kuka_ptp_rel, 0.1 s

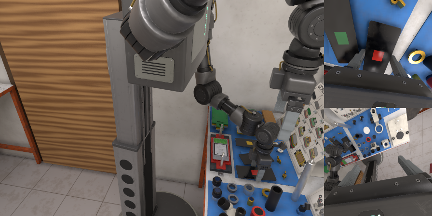R joints 133 34 -123 138 -60 19 -171, 380 -240 481, 0 0 -100, 0 -100 0, 110. L joints 9 -4 -29 76 -1 -86 45, 419 67 19, 0 1 -100, 26 -97 -1, 71. Torso joints 929. Base. Camera 267 -738 775, -28 80 -53, 94 34 1

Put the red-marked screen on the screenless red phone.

R: PTP_REL {A1 0.01, A2 -0.05, A3 0.03, A4 0.03, A5 0.01, A6 0.01, A7 0.08}
L: PTP_REL {A1 -0.15, A2 0.05, A3 0.04, A4 1.14, A5 0.00, A6 -0.97, A7 -0.05}
L: GRIP(62.6)
